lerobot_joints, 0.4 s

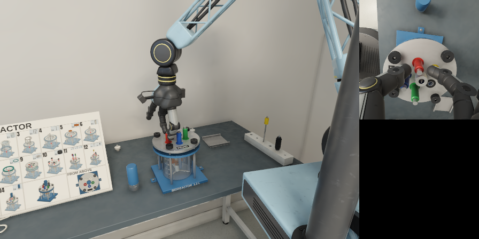R joints -9 19 44 119 -20 46 50, 442 397 207, 6 4 -100, 96 26 6, 28, tips 0 -27 176, 30 123 158, 0 25 178, -30 124 158. Torso joints 452. Base. Camera -278 473 535, 92 -15 -37, -18 -98 -4
{"j1.pos": -8.6, "j2.pos": 18.8, "j3.pos": 44.3, "j4.pos": 118.6, "j5.pos": -19.9, "j6.pos": 45.6, "j7.pos": 49.5, "grip.pos": 18, "thumb_x.pos": 0.0, "thumb_y.pos": -26.6, "thumb_z.pos": 175.6, "index_x.pos": 30.3, "index_y.pos": 123.3, "index_z.pos": 157.8, "middle_x.pos": 0.0, "middle_y.pos": 24.7, "middle_z.pos": 178.0, "ring_x.pos": -30.3, "ring_y.pos": 123.8, "ring_z.pos": 157.8, "t1.pos": 452.2, "forward.pos": 0.0, "left.pos": 0.0, "turn_left.pos": 0.0}

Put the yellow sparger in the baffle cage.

{"j1.pos": 1.3, "j2.pos": 11.3, "j3.pos": 46.0, "j4.pos": 119.8, "j5.pos": -11.6, "j6.pos": 49.0, "j7.pos": 36.3, "grip.pos": 21, "thumb_x.pos": 0.0, "thumb_y.pos": -28.5, "thumb_z.pos": 175.5, "index_x.pos": 30.3, "index_y.pos": 124.5, "index_z.pos": 157.0, "middle_x.pos": 0.0, "middle_y.pos": 26.5, "middle_z.pos": 178.0, "ring_x.pos": -30.3, "ring_y.pos": 124.3, "ring_z.pos": 157.4, "t1.pos": 452.2, "forward.pos": 0.1, "left.pos": 0.0, "turn_left.pos": 0.0}
